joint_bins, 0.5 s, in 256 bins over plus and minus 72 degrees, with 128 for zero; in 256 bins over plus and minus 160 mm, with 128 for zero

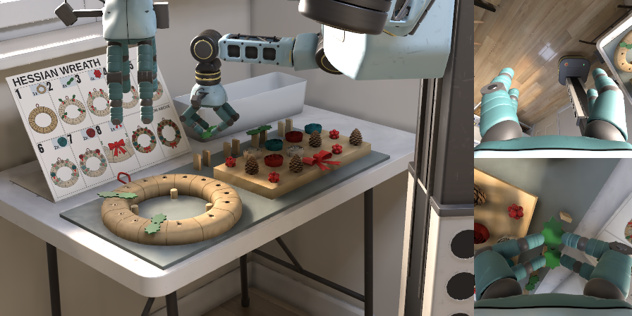R joints -15 30 23 95 33 -91 5, 324 -492 92, 0 -1 -100, 93 -38 0, 20, tips 19 -18 108, 19 18 109, -19 17 109, -19 -18 109. L joints 120 69 -106 110 104 -98 131, 428 306 442, 0 0 -100, 0 -100 0, 112, tips 19 66 131, 19 -66 131, -19 -66 131, -19 66 131. Torso joints 810. Base. Camera 341 1297 754, -4 -93 -37, -100 5 -1

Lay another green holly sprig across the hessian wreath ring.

150 126 98 124 122 126 120 12 128 128 128 128 128 128 128 128 128 128 128 128 128 128 128 128 128 128 128 255 128 128 128 128 128 128 128 128 128 128 128 128 128 128 128 128
